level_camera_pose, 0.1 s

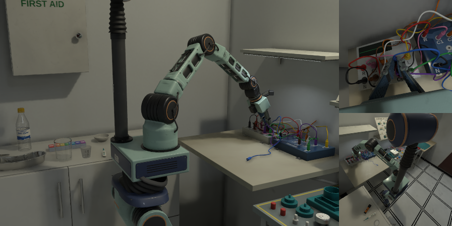R 514 485 1759, 49 84 22, 42 0 -91, 10. Base. Camera 555, 0 23 97, 100 0 0
R628621690549584522542500409010 B500500500

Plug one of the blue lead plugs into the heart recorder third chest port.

R628621690549584522542500409021
